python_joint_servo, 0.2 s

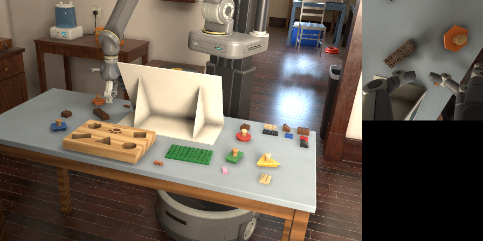R joints 9 50 -25 113 37 31 69, 482 -243 55, 1 0 -100, -81 -59 0, 28, tips 0 -27 158, 30 122 159, 0 24 160, -30 125 157. Torso joints 820. Camera 1524 977 677, -72 -57 -41, -64 77 5
arm.servo_j([0.152, 0.869, -0.435, 1.966, 0.643, 0.549, 1.203])
arm.gripper.move(0.028)
arm.move_thumb(0.000, -0.027, 0.158)
arm.move_index(0.030, 0.122, 0.159)
arm.move_middle(0.000, 0.024, 0.160)
arm.move_ring(-0.030, 0.125, 0.157)
torso.move(0.820)

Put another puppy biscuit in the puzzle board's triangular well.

arm.servo_j([0.160, 0.839, -0.444, 2.059, 0.732, 0.503, 1.263])
arm.move_index(0.030, 0.125, 0.157)
